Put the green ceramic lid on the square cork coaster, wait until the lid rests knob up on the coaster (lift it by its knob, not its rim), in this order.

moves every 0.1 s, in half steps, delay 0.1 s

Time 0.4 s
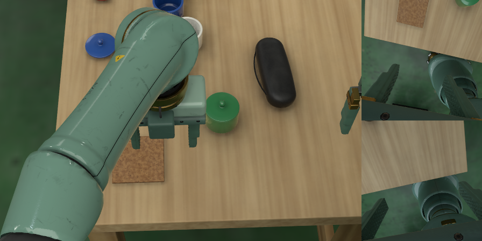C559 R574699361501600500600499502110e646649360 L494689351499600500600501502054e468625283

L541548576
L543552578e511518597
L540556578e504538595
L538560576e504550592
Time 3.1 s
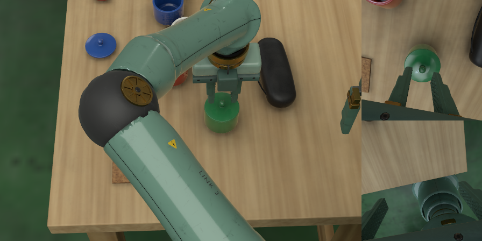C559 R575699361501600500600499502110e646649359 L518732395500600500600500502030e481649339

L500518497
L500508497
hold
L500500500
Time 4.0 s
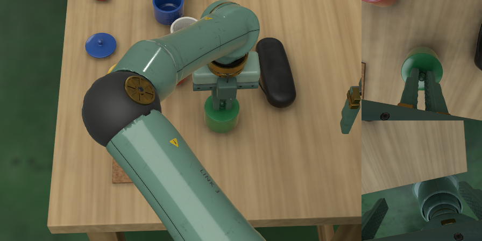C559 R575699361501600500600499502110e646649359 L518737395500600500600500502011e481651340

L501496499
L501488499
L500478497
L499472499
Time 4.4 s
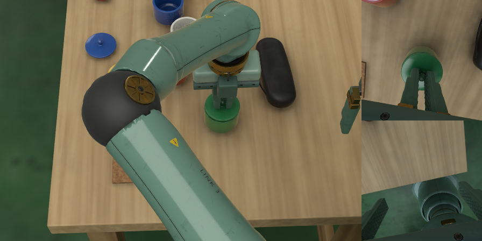C559 R575699361501600500600499502110e646649359 L518735395500600500600500502011e481651340

L500472500
L501482499
L501494499
hold
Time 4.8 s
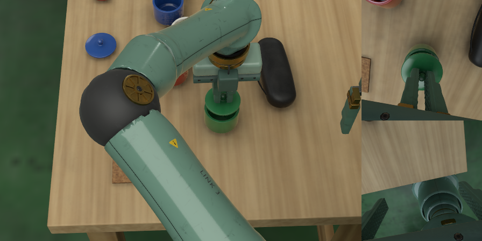C559 R575699361501600500600499502110e646649359 L518730395500600500600500502011e481648339

hold
L478496488
L454496477
L436496467e449510454
L425498461
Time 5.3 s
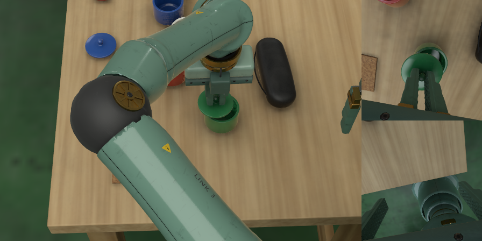C559 R575699361501600500600499502110e646649360 L513730393500600500600500502011e477648335

L419504458
L418510456
L418516456
L422524458
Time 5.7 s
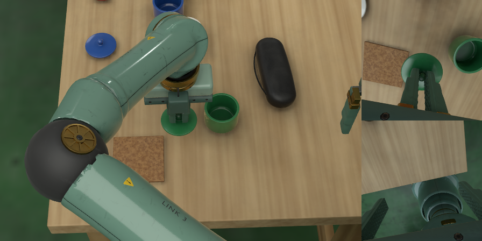C559 R575699361501600500600499502110e646649359 L496731384500600501600500502011e465652322

L433536464e468538456
L446546471499500501500e476540468
L467548482
L486544491
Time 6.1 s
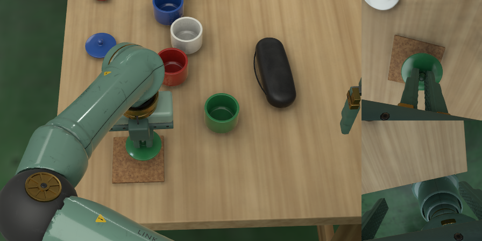C559 R574699361501600500600499502110e646649359 L482737378500600500600500502011e458660312

L497530497
L500518500
L500508500
hold
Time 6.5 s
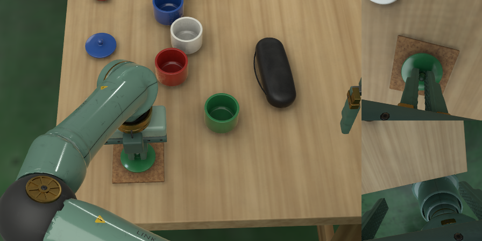C559 R575699361501600500600499502110e646649359 L479746376500600500600500502011e457662313

hold
L500504500500498500540
hold
L500502500500500500500
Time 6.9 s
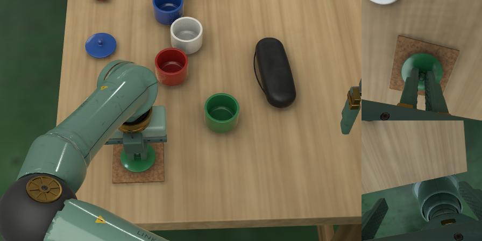C559 R575699361501600500600499502110e646649360 L479746376500600500600500503026e457662313

hold
L502488496
L502466496
L502440490
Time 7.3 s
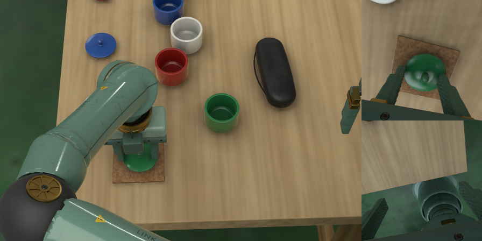C559 R575699361501600500600499502110e646649360 L479746376500600500600500503051e457662312

L504420475
L503418462
L503430456
L503456465
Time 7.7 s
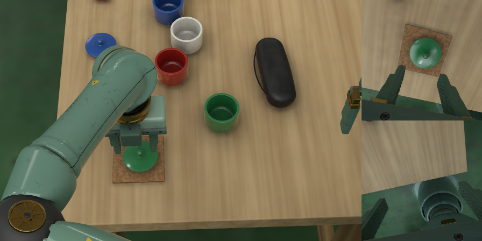C559 R575699361501600500600499502110e646649360 L479730371500600501600500503051e455660303

L502482482
R500500500
L501498499499500499500
hold
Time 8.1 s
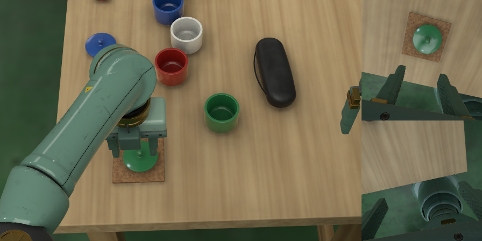C559 R574699361501600500600499502110e646649360 L479724366499600500600501503051e453661298

hold
hold
hold
hold
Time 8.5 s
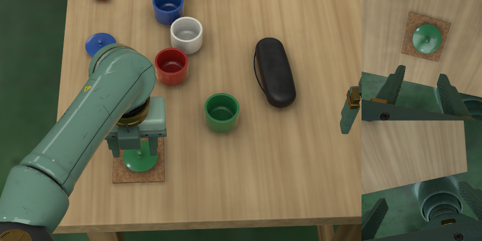C559 R574699361501600500600499502110e646649360 L479724366500600500600500503051e453661298

hold
hold
hold
hold
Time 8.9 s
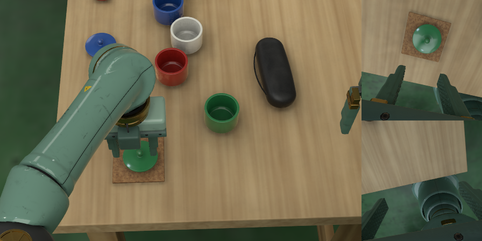C559 R574699361501600500600499502110e646649360 L479724366500600500600500503051e453661298

done
